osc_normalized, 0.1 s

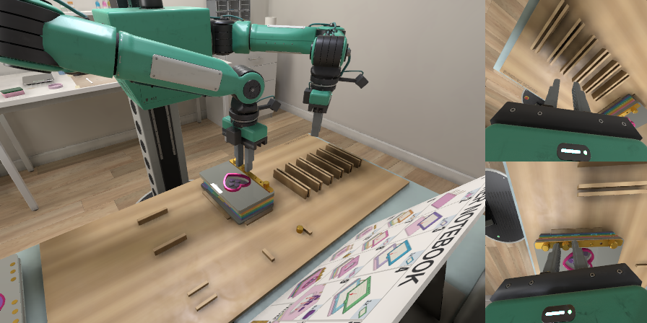R 552 -8 75, 0 0 -100, 99 13 0, 22. L 592 221 121, 1 0 -100, 51 -86 1, 24. Base. Camera 996 -348 449, -67 50 -55, 60 80 0

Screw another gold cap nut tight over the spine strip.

[-0.003, -0.003, -0.003, 0.003, -0.001, 0.322, 0.59, 0.000, 0.000, 0.000, 0.000, 0.000, 0.000, 0.56, 0.000, 0.000, 0.000]
